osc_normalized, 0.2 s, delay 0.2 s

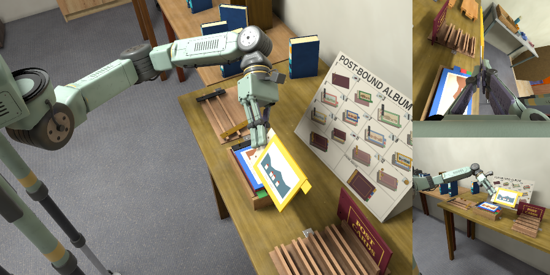R 627 -285 173, -51 -72 -47, -80 19 57, 2. Camera 281 -781 817, 28 65 -71, 84 -53 -15

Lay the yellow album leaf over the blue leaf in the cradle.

[0.040, 0.112, -0.041, 0.052, 0.227, -0.011, 1.00]
